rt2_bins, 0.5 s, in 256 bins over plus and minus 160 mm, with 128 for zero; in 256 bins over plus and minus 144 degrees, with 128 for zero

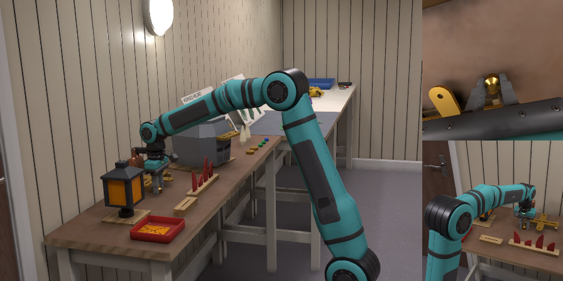R 801 9 14, 0 0 -100, -22 98 0, 26. Camera -378 1415 641, 54 -81 -24, -84 -54 -4

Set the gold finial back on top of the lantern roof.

0 128 128 187 128 128 128 255
